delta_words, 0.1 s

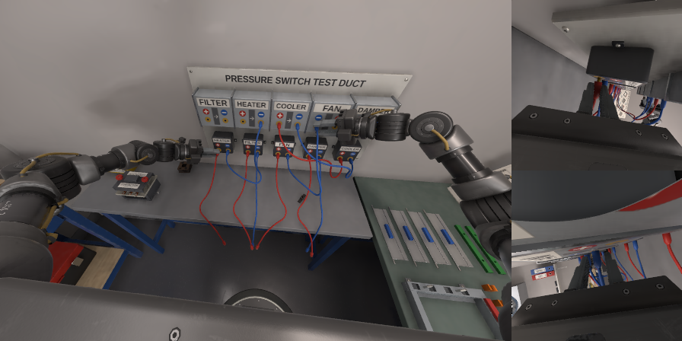R 224 360 518, -77 38 52, 42 91 -4, 28. L -179 526 567, 85 38 36, 43 -90 -4, 12. Base. Head 6 49. Camera 1532, 0 75 66, 100 0 0

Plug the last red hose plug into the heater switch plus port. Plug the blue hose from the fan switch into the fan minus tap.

R right 1 down 1 away 2 tipaway 0 L right 1 up 2 away 5 tipaway 1 ccw 1 close 12 B500500500
